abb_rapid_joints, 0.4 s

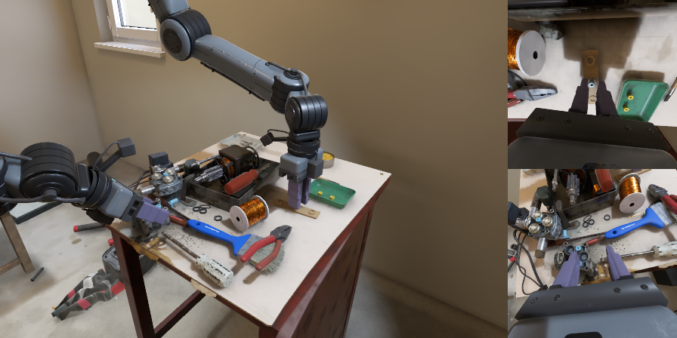R joints -13 -10 -3 83 -60 -48 149, 301 54 67, 6 71 -70, 100 -9 0, 50. L joints 16 12 1 59 -37 -72 24, 487 314 27, 0 0 -100, 13 99 0, 18. Torso joints 628. Base. Camera 768 -255 440, -51 72 -47, 81 59 1
T_ROB_R: MoveAbsJ [-12.9,-9.7,-2.5,82.7,-60.0,-47.8,148.5], vmax, fine, tool0;
T_ROB_R: g_MoveTo 49.8;
T_ROB_L: MoveAbsJ [15.5,11.5,1.0,59.5,-37.3,-72.0,24.1], vmax, fine, tool0;
T_ROB_L: g_MoveTo 18.4;
Set_torso [627.7];
Set_base [0.0,0.0,0.0];

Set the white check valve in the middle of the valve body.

T_ROB_R: MoveAbsJ [-13.3,-9.4,-2.8,82.7,-59.0,-47.9,147.7], vmax, fine, tool0;
T_ROB_R: g_MoveTo 50.0;
T_ROB_L: MoveAbsJ [15.1,11.4,1.1,60.1,-37.5,-72.3,24.3], vmax, fine, tool0;
T_ROB_L: g_MoveTo 0.4;
Set_base [-0.1,-0.2,0.0];
